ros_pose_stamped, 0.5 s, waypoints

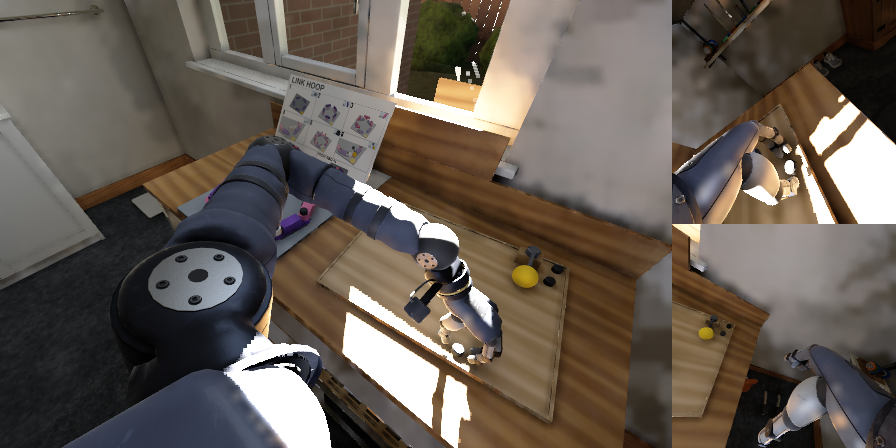R 500 -97 1061, 0 0 -100, 100 0 0, 96, tips 15 -12 123, 21 106 124, 4 106 125, -13 107 122, -28 104 102. L 414 125 762, 0 0 -100, -37 93 0, 36, tips 15 -21 124, 24 -72 125, 6 -72 125, -10 -40 66, -22 -39 60. Head 56 43. Camera 97 68 1284, 41 60 -68, 83 -56 0
right_pose: {position: {x: 0.4998, y: -0.0971, z: 1.0610}, orientation: {x: -0.707, y: -0.707, z: 0.000, w: 0.001}}
right_gripper: {position: 0.0960}
right_thumb: {thumb_x: 0.0149, thumb_y: -0.0120, thumb_z: 0.1231}
right_index: {index_x: 0.0211, index_y: 0.1056, index_z: 0.1242}
right_middle: {middle_x: 0.0039, middle_y: 0.1063, middle_z: 0.1253}
right_ring: {ring_x: -0.0125, ring_y: 0.1067, ring_z: 0.1216}
right_little: {little_x: -0.0281, little_y: 0.1044, little_z: 0.1022}
left_pose: {position: {x: 0.4138, y: 0.1250, z: 0.7620}, orientation: {x: -0.187, y: 0.982, z: 0.001, w: 0.001}}
left_gripper: {position: 0.0360}
left_thumb: {thumb_x: 0.0148, thumb_y: -0.0212, thumb_z: 0.1244}
left_index: {index_x: 0.0240, index_y: -0.0722, index_z: 0.1254}
left_middle: {middle_x: 0.0058, middle_y: -0.0721, middle_z: 0.1253}
left_ring: {ring_x: -0.0099, ring_y: -0.0400, ring_z: 0.0661}
left_little: {little_x: -0.0216, little_y: -0.0388, little_z: 0.0597}
head: {pan: 0.974, tilt: 0.754}

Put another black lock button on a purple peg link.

right_pose: {position: {x: 0.4999, y: -0.0969, z: 1.0610}, orientation: {x: -0.707, y: -0.707, z: 0.000, w: 0.001}}
left_pose: {position: {x: 0.4145, y: 0.1249, z: 0.7516}, orientation: {x: -0.187, y: 0.982, z: 0.001, w: 0.002}}
left_gripper: {position: 0.0192}
left_thumb: {thumb_x: 0.0149, thumb_y: -0.0293, thumb_z: 0.1245}
left_index: {index_x: 0.0240, index_y: -0.0626, index_z: 0.1254}
left_middle: {middle_x: 0.0058, middle_y: -0.0624, middle_z: 0.1253}
left_ring: {ring_x: -0.0099, ring_y: -0.0400, ring_z: 0.0662}
left_little: {little_x: -0.0210, little_y: -0.0388, little_z: 0.0591}
head: {pan: 0.971, tilt: 0.755}
